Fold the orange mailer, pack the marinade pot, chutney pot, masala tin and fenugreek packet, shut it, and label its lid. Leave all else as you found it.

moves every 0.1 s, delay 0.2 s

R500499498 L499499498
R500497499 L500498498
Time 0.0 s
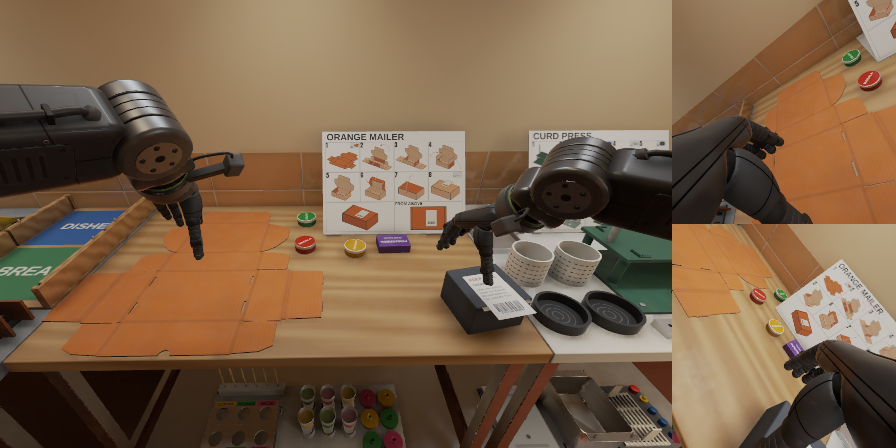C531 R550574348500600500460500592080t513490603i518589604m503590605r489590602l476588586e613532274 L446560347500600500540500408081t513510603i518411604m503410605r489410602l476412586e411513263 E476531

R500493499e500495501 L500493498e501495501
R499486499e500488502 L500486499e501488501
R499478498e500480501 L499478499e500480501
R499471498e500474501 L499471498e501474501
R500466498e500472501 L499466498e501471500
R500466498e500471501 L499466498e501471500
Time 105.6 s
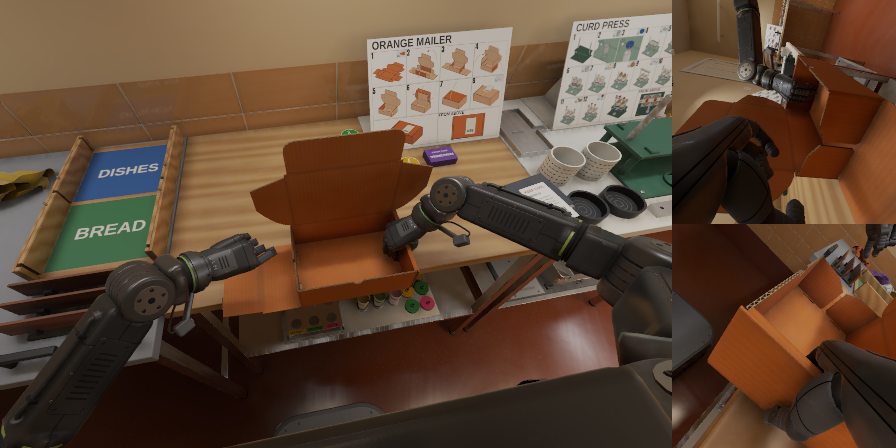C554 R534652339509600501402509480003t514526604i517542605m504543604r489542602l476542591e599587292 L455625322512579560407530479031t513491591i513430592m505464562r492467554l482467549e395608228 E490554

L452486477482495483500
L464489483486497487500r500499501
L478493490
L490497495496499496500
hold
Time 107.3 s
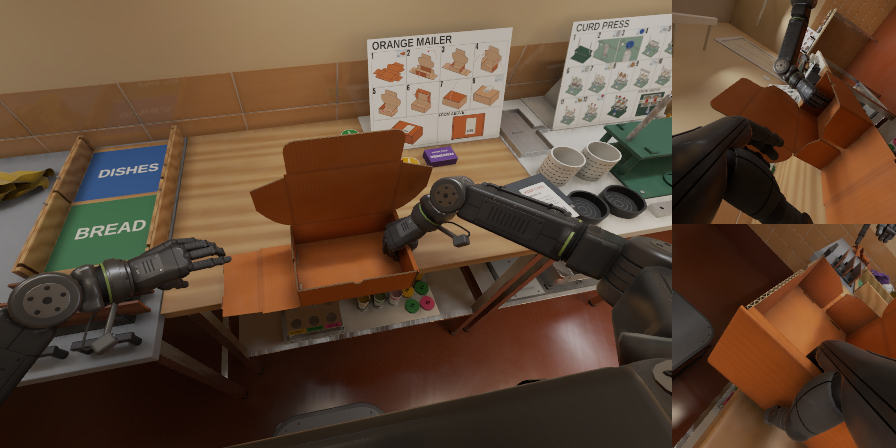C554 R534652339509600502402509480003t514527604i518542605m501543604r489543602l476542591e599587292 L439620314526587543416542466081t513510604i518411604m503415606r489418604l476420590e384596219 E490554

L500509498498499496500t500492501i500508501m500510500r500506499l501508504
L499518497496498492500t500487501i500512500m500512500r500511500l500508503
L498526496495498489500m500512500r500512500
Rt503533484m503491495r501497499l499500500 L498529496494498488500i500504498m500505500r500505500l500504500
L498530496494497488500t500497498i500501499m500505500r500505500
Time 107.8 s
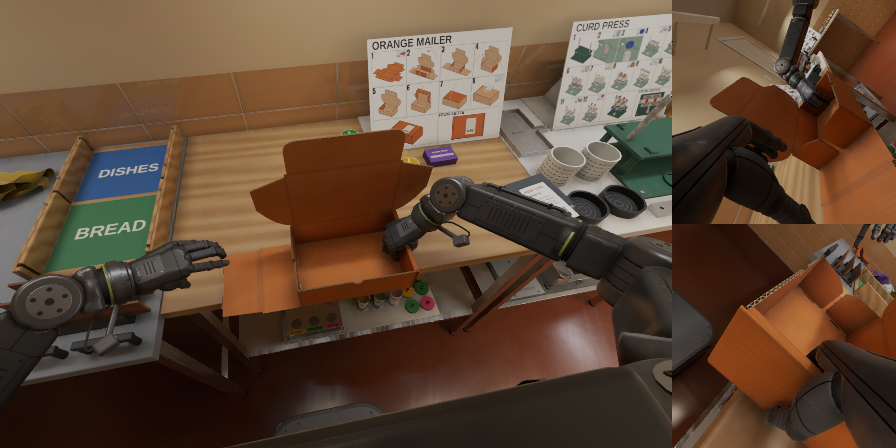C554 R534652339509600502402509480003t514527604i518542605m501543604r489543602l476542591e599587292 L439623313530586541418545464066t513501605i518424607m503422605r489422602l477425592e386599218 E490554

L499531496493497488500t500497498i500505500m500504500
L499531495493497488500t500499500m500503500r500503500
Rl501499500 L498529496494497488500t500486500i500511500m500506500
L499522496496498491500t500497500i500501500m500501500
Lt501487498i500505499m500503499
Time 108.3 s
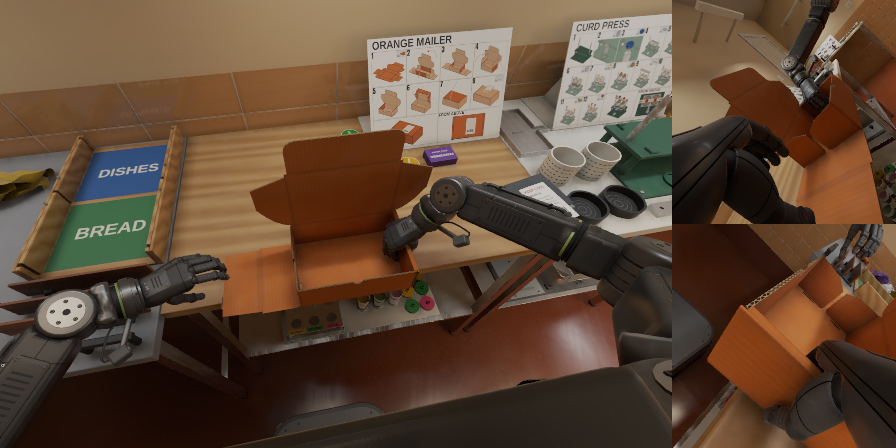C554 R534652339509600502402509480003t514527604i518543605m505543604r490543603l476542591e599587292 L439635312542584535428554457051t513494605i518430605m503430605r489429602l477429591e393605216 E490554

Lt500504500i500496500m500498500
hold
hold
hold
hold
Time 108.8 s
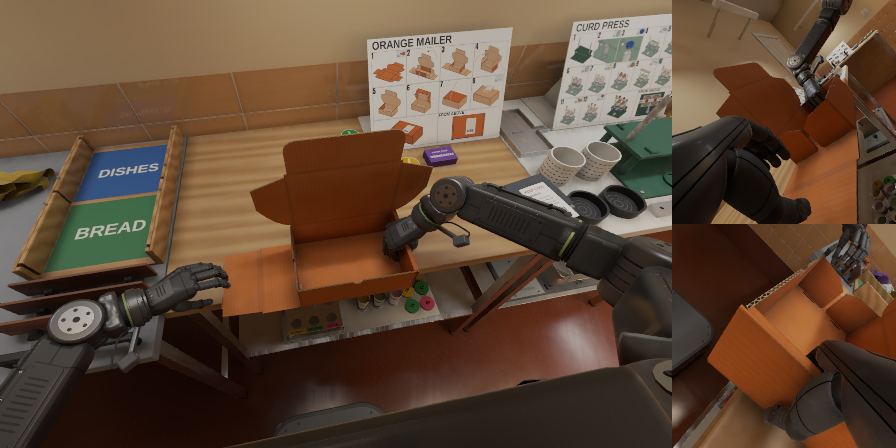C554 R534652339509600502402509480003t514527604i518543605m505543604r490543603l476542592e599587292 L439639311547582533432558455046t513490605i518431605m503431605r490430602l477429591e395607216 E490554

hold
Ri498480489l501498499 L499499500
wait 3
L500522499
L503542500
L512546501
L519532503
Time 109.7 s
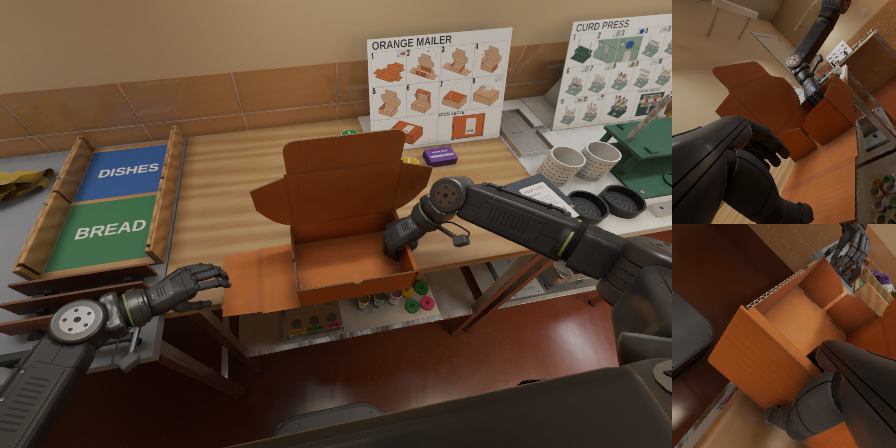C554 R534652339509600501402509480003t514527604i517543605m505543604r490543603l476542591e599587292 L438644312547582533432558455048t513491605i518430605m503430605r490430602l477429591e397609216 E490554

L521507503
L518485504
L515464506
L514450509t500498500
L520442514499502501500
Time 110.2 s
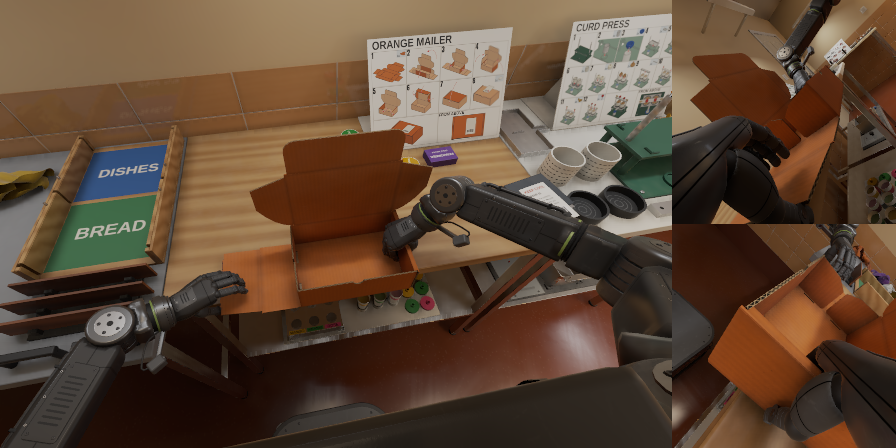C554 R534652339509600501402509480003t514527604i517543605m505543604r490543603l476542591e599587292 L445647313547582533432557455050t512493605i518430605m503430605r490430602l477429591e401612218 E490554

L528439517498504502500
Rl502499500 L538442520497507504500t500496500
L546446521497509505500
L554454522497510506500t501496500
L560462523496511507500
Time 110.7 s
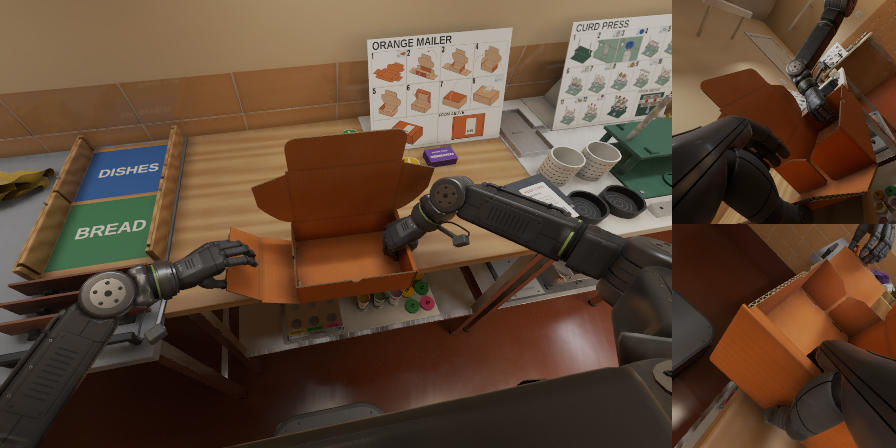C554 R534652339509600502402509480003t514527604i517543605m505543604r490542602l477541592e599587292 L456626319545585528427553457050t512492605i518430605m503430605r490430602l477429591e394608230 E490554

L565473524497511507500t500496500
L567483524497512507500
L565495523497511507500
L560505522498509507500
L553515520498507507500
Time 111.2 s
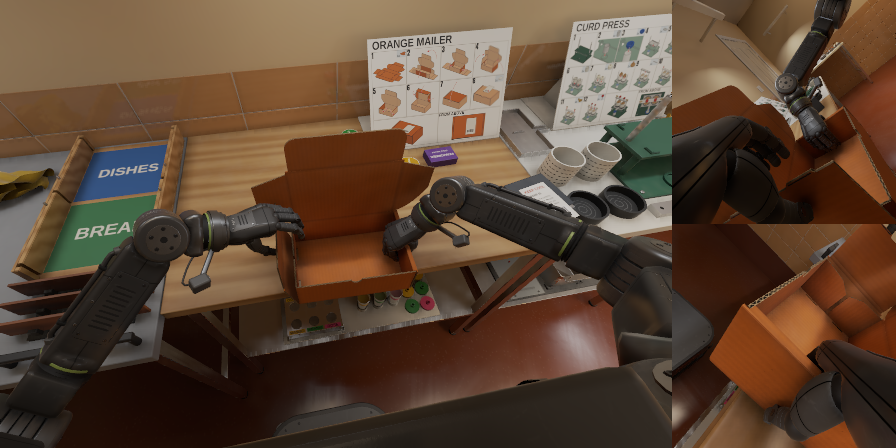C554 R534652339509600502402509480003t514527604i517543605m505543604r490542602l478541592e599587292 L480616328541590517417544467047t513490605i518430605m503430605r490430602l477428591e404609256 E490554

L545524517498506507500
Rt503532484i498479488m499490494r500498499l499499500 L535533512498506509500
L525541507497506511500
L515545503497506513500
Rm497489493 L507541500497505512500t499498499
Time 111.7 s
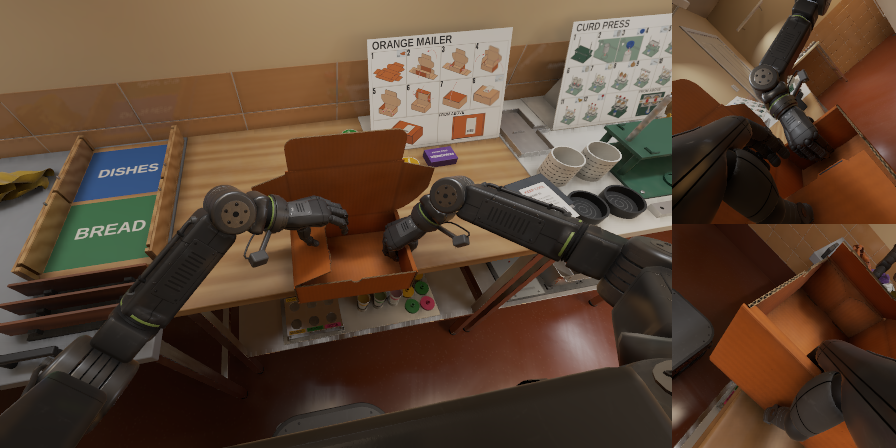C554 R534652339509600502402509480003t515527604i518542605m507543604r490542602l477541592e599587292 L496626334532594510410533473048t513490605i518430605m503430605r489430602l477428591e417610269 E490554

Rl501498499 L498512499500501504500
L489478498502497494500t500503500i500498500m500498500r500498500l500498500
Rm499490495r500498500 L474454496504493488500t500509500i500494500m500494500r500494500l500494499
L461447493504491486500t500510500
L447452490504492487500t500509500
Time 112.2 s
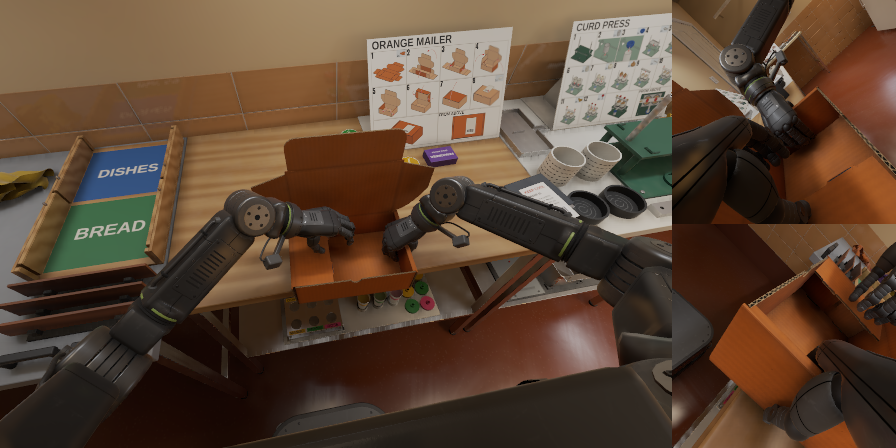C554 R534652339509600502402509480003t515527604i518543605m506543604r489543603l477540591e599587292 L495628334528595510408530474051t512491604i518428605m503428605r489427602l477426591e417609269 E490554

Rm497488493r500497499l501499500 L438460488504493488500t501506500
L433472486505495488500e459494459
L430483485505495488500e463496452
Rm499490494r501496499 L429497484506495486500t500498500
L428509483507494484500t500497501
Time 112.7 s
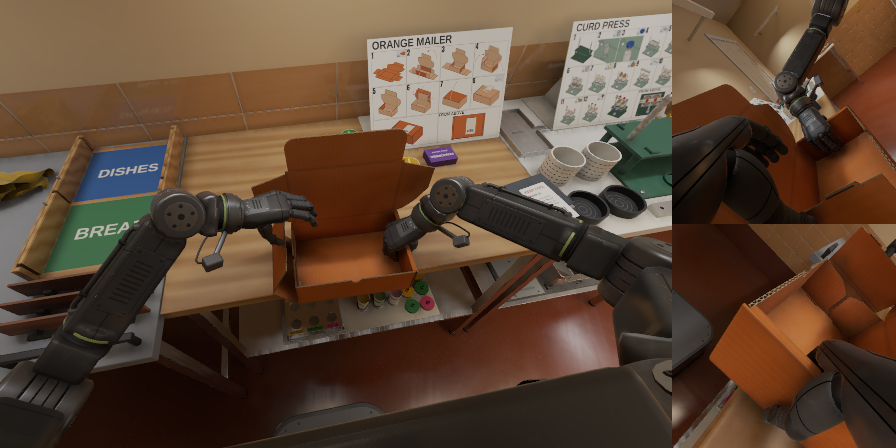C554 R534652339509600502402509480003t515527604i518542605m504542604r489542603l477540592e599587292 L474614331542589518417546468064t513501604i518424605m503424605r489424602l477423591e402608256 E490554

L427519482508493483500
Rm497488492 L430524482508493483500t500498500
L448520486
L468512491504497493500
Rm499491495r501495498 L486505496
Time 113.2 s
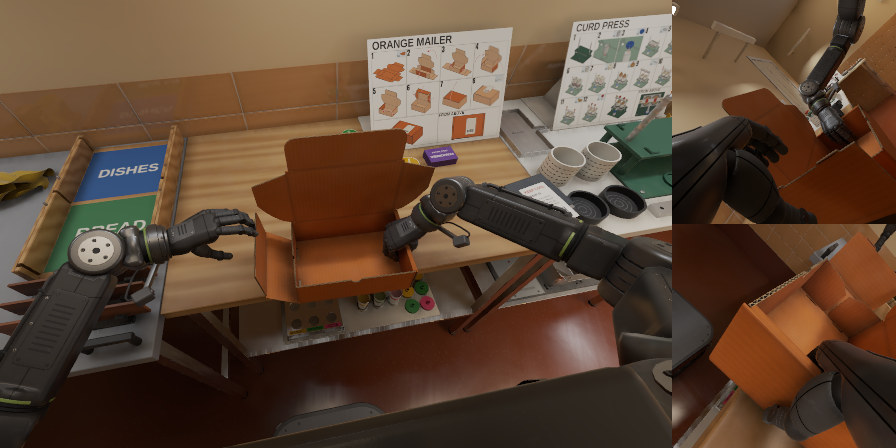C554 R534652339509600502402509480003t515527604i518542605m505542604r489542603l477540592e599587292 L449619325558576530431565467060t513497604i518424605m503424605r489424602l477423591e396609235 E490554

hold
Rm500492496
Rm501493497l500499499
L500503500
Rm502494497 L501520504500500498500
